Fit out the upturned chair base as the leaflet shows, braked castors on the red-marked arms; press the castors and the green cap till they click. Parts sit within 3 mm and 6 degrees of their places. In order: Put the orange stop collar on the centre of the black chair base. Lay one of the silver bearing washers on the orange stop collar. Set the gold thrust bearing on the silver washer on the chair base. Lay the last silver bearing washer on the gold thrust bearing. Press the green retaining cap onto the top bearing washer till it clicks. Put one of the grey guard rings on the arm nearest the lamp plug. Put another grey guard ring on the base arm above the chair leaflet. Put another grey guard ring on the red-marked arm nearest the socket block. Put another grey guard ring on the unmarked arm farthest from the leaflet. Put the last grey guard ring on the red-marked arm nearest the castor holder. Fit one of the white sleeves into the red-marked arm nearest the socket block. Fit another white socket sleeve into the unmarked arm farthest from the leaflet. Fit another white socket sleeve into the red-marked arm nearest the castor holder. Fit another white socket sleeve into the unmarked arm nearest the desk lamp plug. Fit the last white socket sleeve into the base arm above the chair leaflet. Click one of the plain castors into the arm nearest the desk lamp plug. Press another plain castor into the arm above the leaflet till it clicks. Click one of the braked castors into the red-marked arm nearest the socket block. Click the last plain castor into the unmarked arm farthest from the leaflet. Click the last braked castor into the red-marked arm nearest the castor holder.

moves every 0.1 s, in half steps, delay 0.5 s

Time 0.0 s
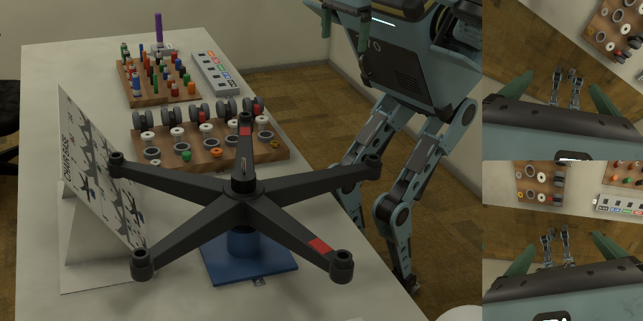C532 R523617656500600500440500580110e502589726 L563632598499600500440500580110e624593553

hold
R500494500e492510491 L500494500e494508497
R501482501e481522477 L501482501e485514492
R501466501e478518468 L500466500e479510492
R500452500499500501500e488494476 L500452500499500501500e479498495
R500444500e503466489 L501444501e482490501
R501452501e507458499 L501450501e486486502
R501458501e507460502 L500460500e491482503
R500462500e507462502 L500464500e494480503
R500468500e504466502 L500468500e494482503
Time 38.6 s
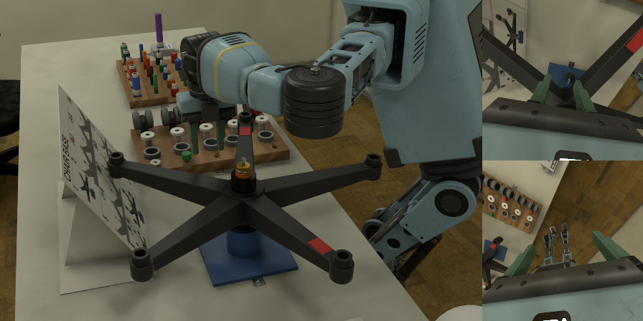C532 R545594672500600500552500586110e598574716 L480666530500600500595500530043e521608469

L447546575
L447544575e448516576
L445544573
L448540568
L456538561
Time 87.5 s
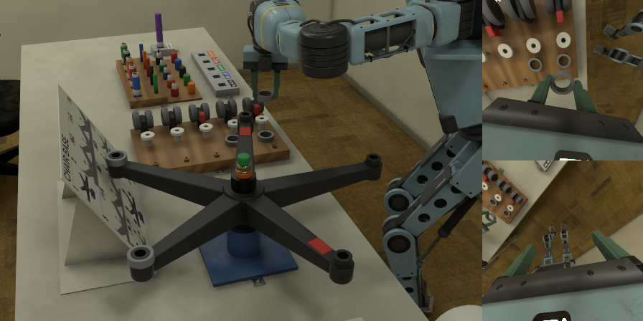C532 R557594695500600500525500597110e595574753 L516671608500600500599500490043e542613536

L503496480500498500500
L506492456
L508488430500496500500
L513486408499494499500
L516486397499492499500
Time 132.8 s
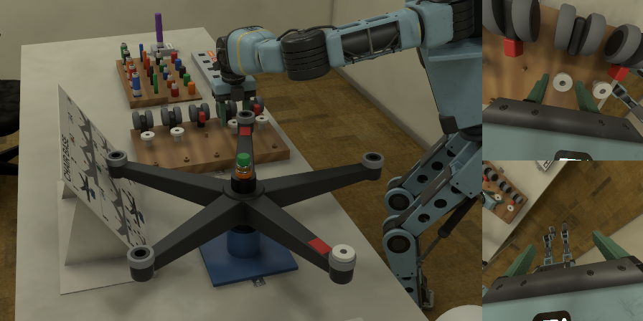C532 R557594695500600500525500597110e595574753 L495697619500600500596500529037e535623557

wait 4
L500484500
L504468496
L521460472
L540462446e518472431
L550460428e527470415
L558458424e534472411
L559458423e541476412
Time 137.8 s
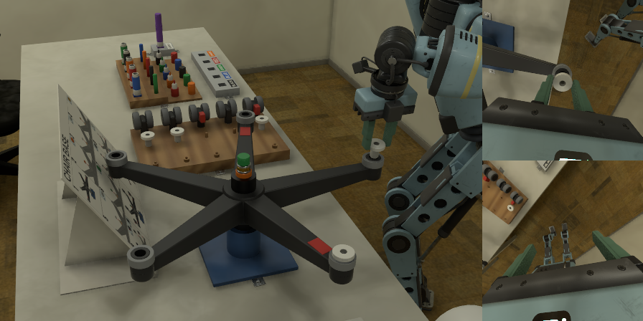C532 R557594695500600500525500597110e595574753 L570659520497599513596500529036e646614497

hold
L500500500
hold
L500502500499500499500
L500506503489500497500
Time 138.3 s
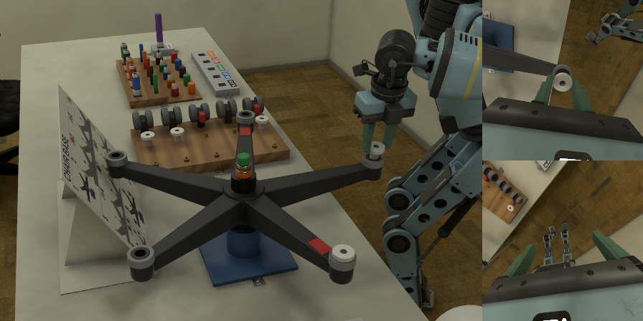C532 R557594695500600500525500597110e595574753 L570660520496599512596500529036e647614498

L498512504480500494500e476492489
L498520504482500495500e480496491
L498526504489500497500
L500518500
L500506500
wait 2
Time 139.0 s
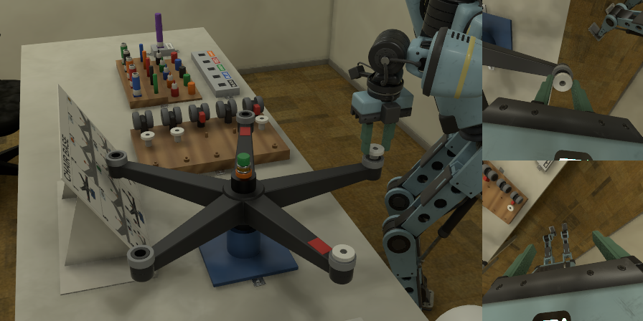C532 R557594695499600500525500597110e595574753 L569663521499600501596500529036e643613496

L500500500500500500510
hold
hold
hold
hold
hold
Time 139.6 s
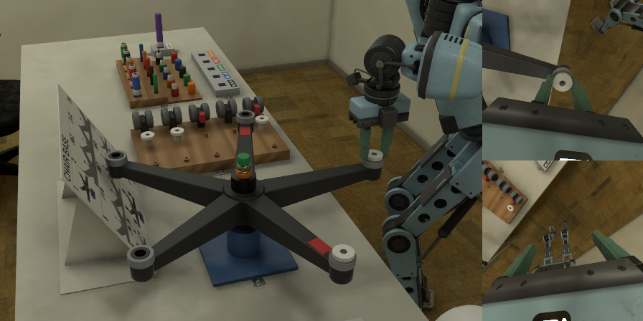C532 R557594695500600500525500597110e595574753 L569665521500600499596500529036e642612496

L500488500
L497476506500500500507
L482478533
L464488567e426500479
L453500588e399498477
L450508593e379492485
L450514596503500500500e376490493
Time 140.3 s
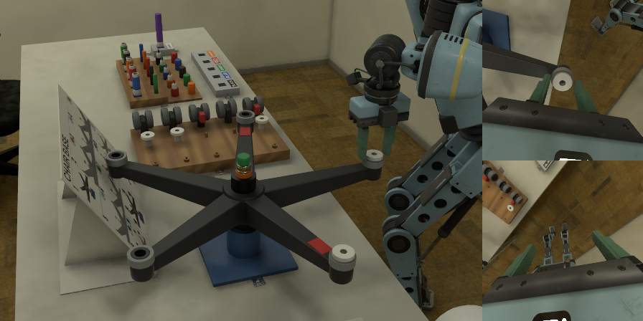C532 R557594695500600500525500597110e595574753 L569663521500600499596500529047e642612495

L450518596
L450524596
L449526595
L452528595
L452530595e375496554
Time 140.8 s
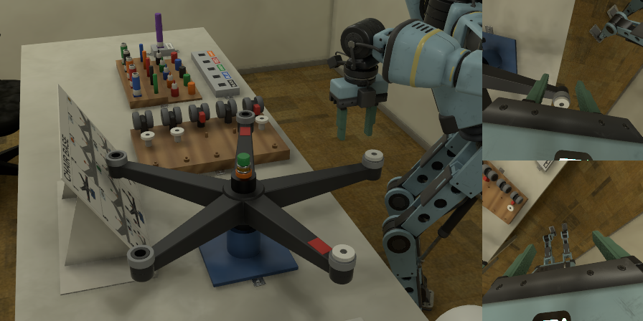C532 R557594695499600500525500597110e595574753 L559662541500600499596500529053e613610491

L452530595
L450530593
L453532593
L450530593
L450528593e422508584
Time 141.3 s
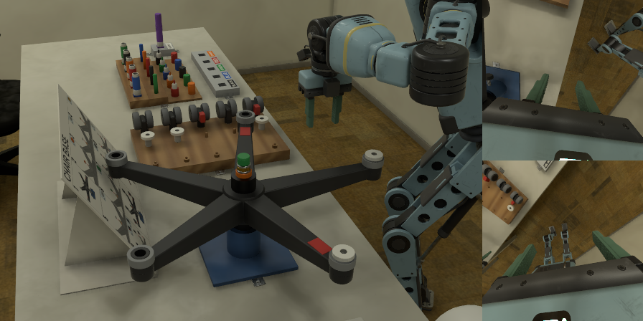C532 R557594695500600500525500597110e595574753 L545669567500600500596500529053e577608501

L452530595e429508591
L450530593
L452530592
L455528586
L459524579
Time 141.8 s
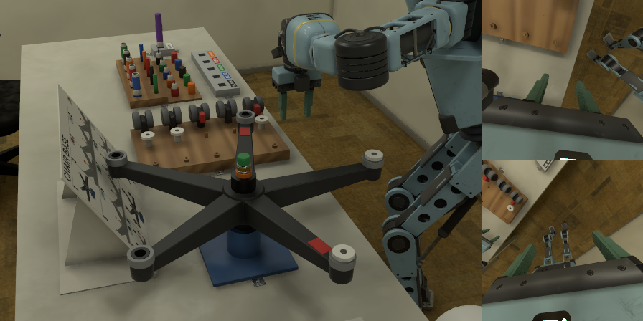C532 R557594695500600500525500597110e595574753 L531677593500600500596500529053e550611523

L471518557
L482512533
L490506515
L496502507
hold
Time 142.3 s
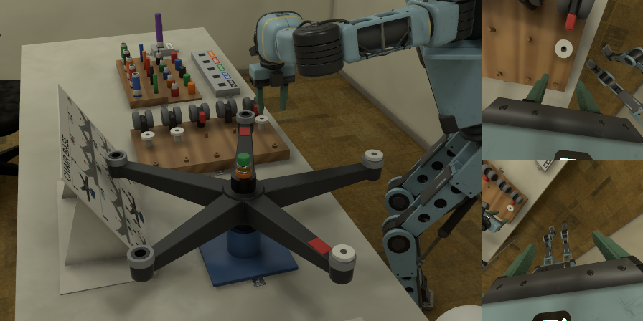C532 R557594695500600500525500597110e595574753 L518685618500600500596500529053e537616547

L499500501
hold
hold
hold
L501516499
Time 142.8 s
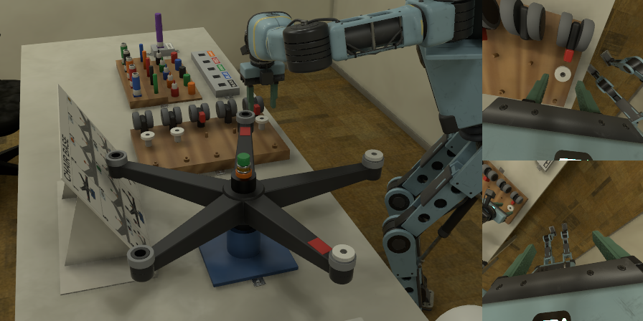C532 R557594695500600500525500597110e595574753 L515688625500600500596500529053e536617553

L501532499
L500538500e500512508
L499536501
L501524501
L501514499
hold
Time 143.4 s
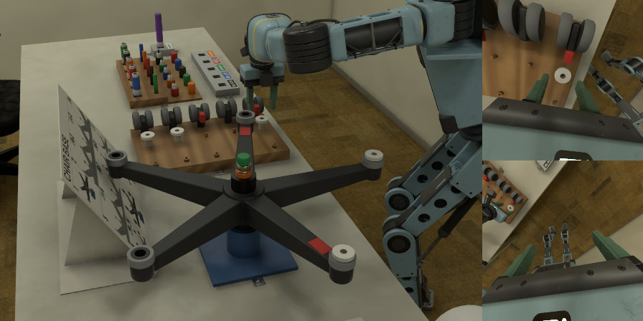C532 R558594695500600500525500597110e595574753 L515691625500600500596500529053e536619553

hold
L500500500500500500477
hold
hold
hold
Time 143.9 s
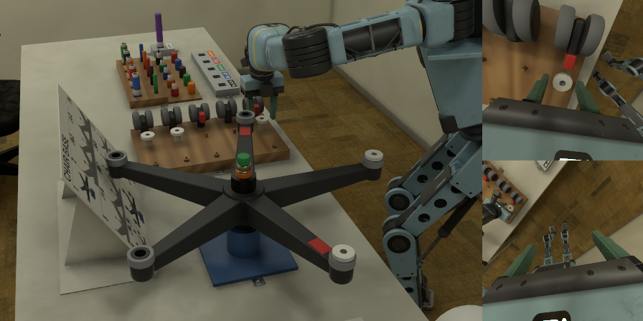C532 R557594695500600500525500597110e596574753 L515697625500600500596500529053e536621554

hold
L500498500500500500493
L500498500500500500504
hold
hold
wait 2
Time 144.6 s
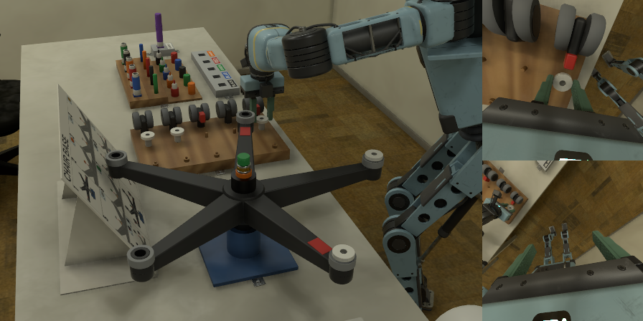C532 R557594695500600500525500597110e596574753 L515697625500600500596500529036e536621554

L500484500
L497466497
L494452479
L490444457
L484434441
L482430434
L481430433499500499500e519460450
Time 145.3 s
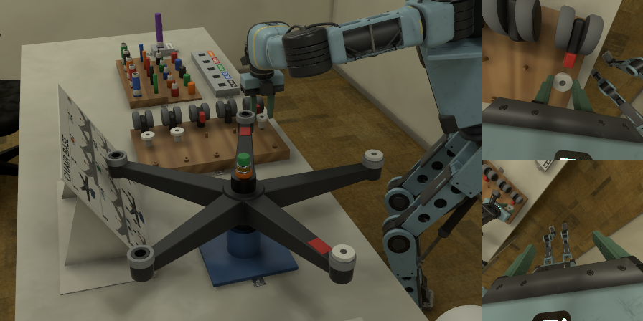C532 R557594695500600500525500597110e596574753 L514693625500600500596500529036e536619553

L482432432e520460454
L483434429496500498500
L480436426494500500500
L479440421493500498500
L479446419492500497500
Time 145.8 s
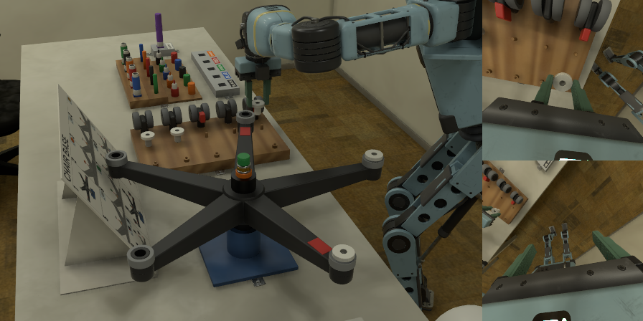C532 R557594695500600500525500597110e595574753 L510675610500600500596500529036e540610539

L481460422489500497500
L481470427489500497500e518482478
L485484446489500497500
L490492466
L495498483494500500500
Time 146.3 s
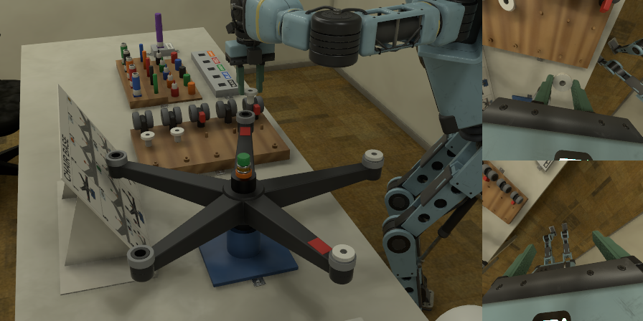C532 R557594695500600500525500597110e595574753 L505658589502600495596500528036e547603527

L497498491
hold
hold
hold
hold
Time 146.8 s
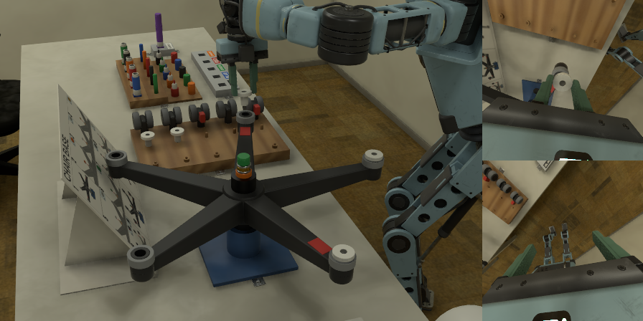C532 R557594695500600500525500597110e595574753 L502654576504599488596500529036e550601524

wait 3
L503508492
L506516483
L505516485
L503514492
L500512497
L500510500
L499508501
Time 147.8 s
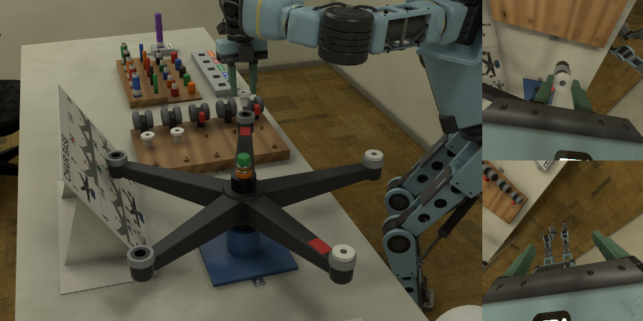C532 R557594695500600500525500597110e595574753 L502655574503599487596500529036e551601522

L500506503
L501504501
L500504500
L500504500
hold
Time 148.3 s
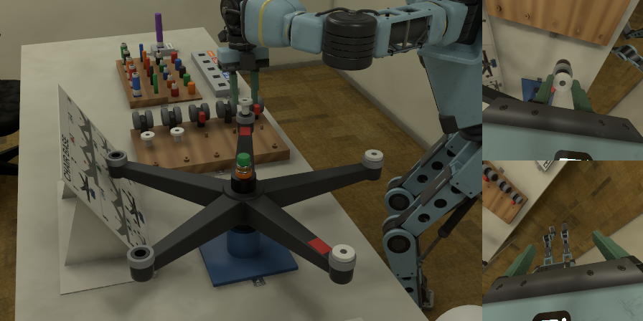C532 R557594695500600500525500597110e595574753 L503658573504599487596500529036e551603522

hold
L500506497511500503500
L502512496521500505500
L503522494518500505500
L502528496511500503500
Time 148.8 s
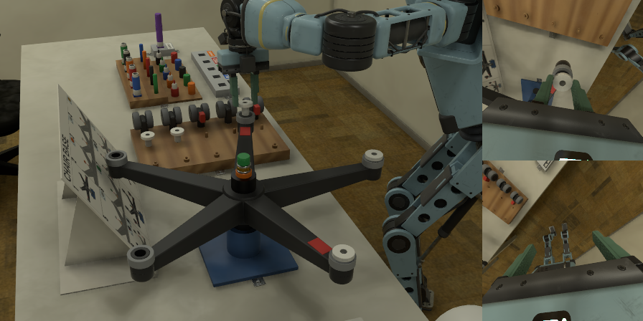C532 R557594695500600500525500597110e595574753 L503660573504599487596500529036e551603522

L500520500506500500500
hold
hold
hold
L500500500500500500510
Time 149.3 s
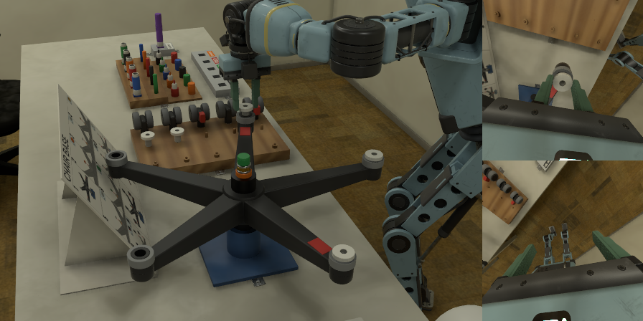C532 R558594695500600500525500597110e595574753 L503663572500600498596500529036e556606516

hold
hold
hold
hold
hold
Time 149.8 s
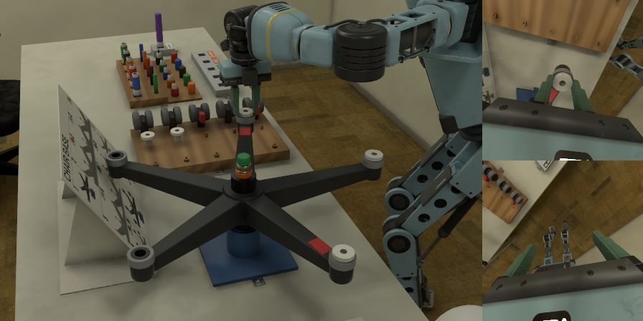C532 R557594695500600500525500597110e595574753 L503665572500600500596500529040e556606516

L500488500
L499472501500498500507
L488462514500494500500
L479462528500490500500
L476462533500490500500e476482528
L478464529500490500500e476476530
L484474521500492500500e484486521
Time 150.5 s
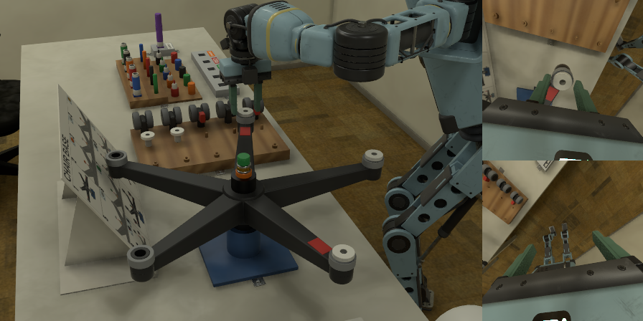C532 R557594695500600500525500597110e595574753 L503662572500600500596500529046e556605516

L488484514500494500500
L496494507
hold
hold
hold
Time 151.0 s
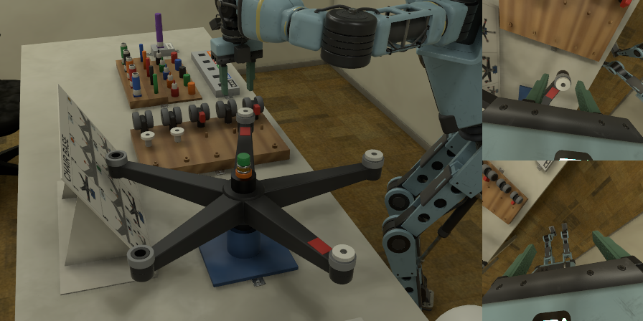C532 R557594695499600500525500597110e595574753 L497652579500600500593500537053e550601523

hold
B501503498
B503507494
B506513490
B508518486
B510522483
B512526480
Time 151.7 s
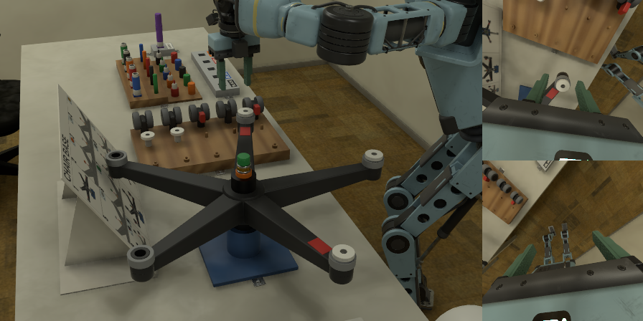C532 R557594695500600500525500597110e595574753 L497651580500600500592500539053e549601524

B514530477
B516532475
B517534473
B517535472
B517536471
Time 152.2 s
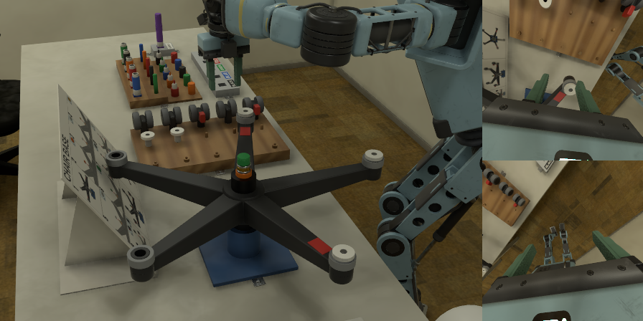C532 R555594692499600500530500595110e595574747 L488651580500600500594500534053e536601521

B516536472
B516535473
B516532474
B514530476
B512527479
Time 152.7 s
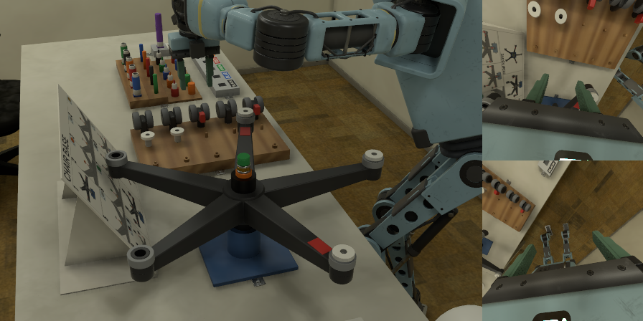C532 R547594685500600500539500592110e593574736 L470651581500600500597500524053e511601517

B511523482
B509519485
B507515489
B504509492
B502504496
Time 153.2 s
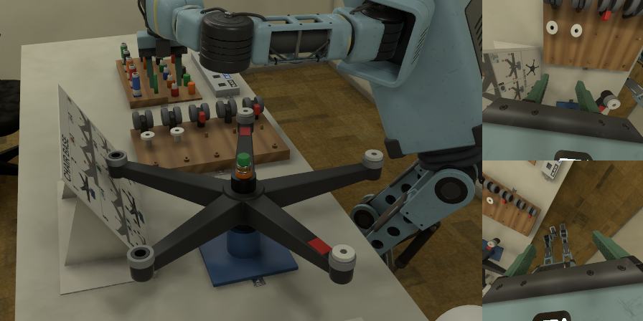C532 R540594680500600500548500588110e591574726 L452651583501600500599499515053e488601516

hold
hold
hold
hold
L497518508500498500500
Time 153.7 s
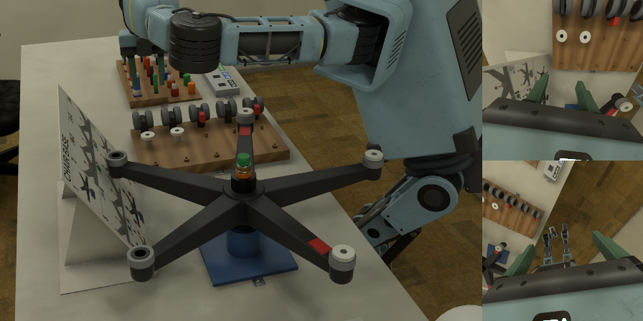C532 R536594677500600500552500585110e589574722 L444651585501600500599499510053e479601516

L494538517500494500500
L489562529500490500500
L486578538500488500500
L486590543500486500500
L484592545500486503500e487532551
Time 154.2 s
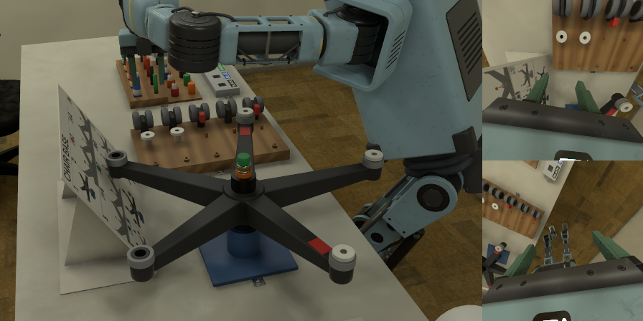C532 R536594677500600500552500585110e589574722 L445652585500600500599500510053e479601517

L486588541501488501500e490530548
L487578536501488501500
L491556528501490501500
L494534517
L497518508500498500500
